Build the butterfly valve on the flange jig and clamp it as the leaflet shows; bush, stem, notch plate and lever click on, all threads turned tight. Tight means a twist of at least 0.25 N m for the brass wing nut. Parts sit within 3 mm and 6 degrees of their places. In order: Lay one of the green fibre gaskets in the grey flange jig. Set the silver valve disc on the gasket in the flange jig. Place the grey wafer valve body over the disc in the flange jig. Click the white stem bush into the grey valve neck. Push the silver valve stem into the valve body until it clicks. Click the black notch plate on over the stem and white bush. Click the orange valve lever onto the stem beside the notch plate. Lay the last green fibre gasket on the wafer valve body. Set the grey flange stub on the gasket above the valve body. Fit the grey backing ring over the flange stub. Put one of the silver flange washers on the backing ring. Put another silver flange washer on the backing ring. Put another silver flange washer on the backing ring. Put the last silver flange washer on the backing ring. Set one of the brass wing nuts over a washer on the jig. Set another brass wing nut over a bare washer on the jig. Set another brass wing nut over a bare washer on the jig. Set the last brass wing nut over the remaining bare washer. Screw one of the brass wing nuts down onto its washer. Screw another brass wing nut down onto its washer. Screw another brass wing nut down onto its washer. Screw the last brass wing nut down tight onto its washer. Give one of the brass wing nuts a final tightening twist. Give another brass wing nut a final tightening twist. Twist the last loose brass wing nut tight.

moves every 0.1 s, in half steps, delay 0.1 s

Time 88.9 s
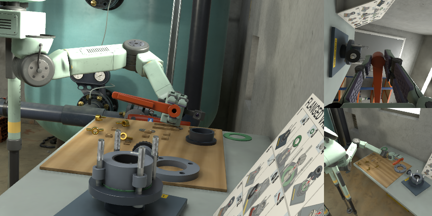C512 R513554503494487401516402512028e482531642

R469570442511526479500
R474548447505516488500e524522438
R483522457e514518464
R488506468e507512480
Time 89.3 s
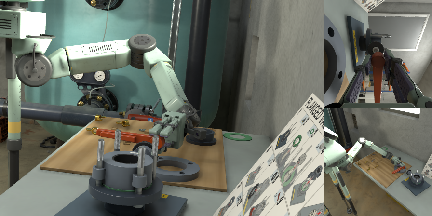C512 R506569492471500404501400500028e488529624

hold
R500500498500500500500
hold
hold
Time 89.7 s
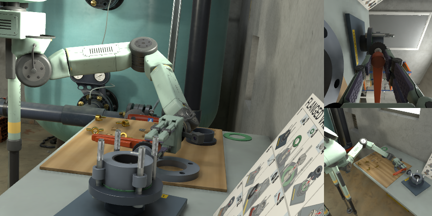C512 R504570488471500404500400500028e489531621

hold
hold
hold
R500498498
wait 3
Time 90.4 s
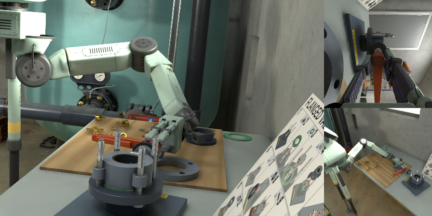C512 R504570488471500404500400500028e489531621

R500500498
R498500492
R495500489
R495500489
R498500490
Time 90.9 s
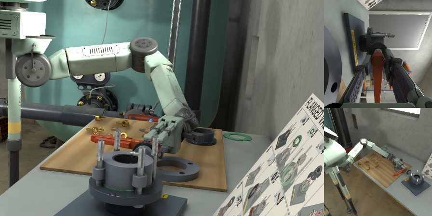C512 R504570486471500404500400500028e489531620

R498500490
R497500488
R497500488
R497500488
